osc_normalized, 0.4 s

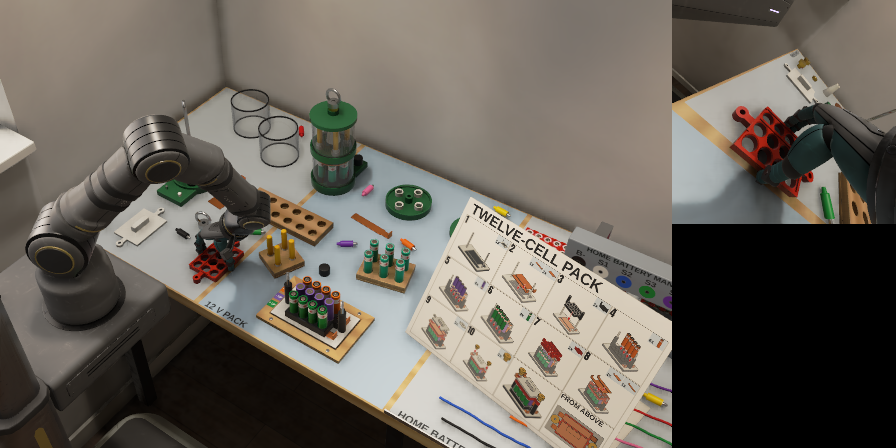R 341 -65 833, 0 1 -100, 0 100 1, 66, tips 13 0 105, 18 78 105, 4 79 105. Base. Camera -459 -913 2029, 60 40 -69, 56 -83 0

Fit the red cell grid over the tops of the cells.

[0.003, -0.047, 0.437, -0.001, -0.002, -0.212, -0.28, 0.000, 0.000, 0.000, 0.000, 0.000, 0.000, 0.000, 0.000, 0.000, 0.000, 0.000, 0.000]
